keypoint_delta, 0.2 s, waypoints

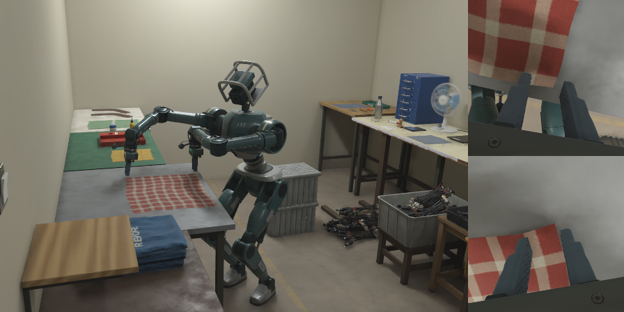R -558 802 2277, -14 99 -9, -30 5 95, 32. L -203 802 2373, -2 100 -6, -29 5 96, 32. Base. Camera 1639, 1 29 96, 100 -2 0

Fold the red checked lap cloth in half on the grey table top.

R498516500504500500504500500 L500516500501500498501500499 B500500500
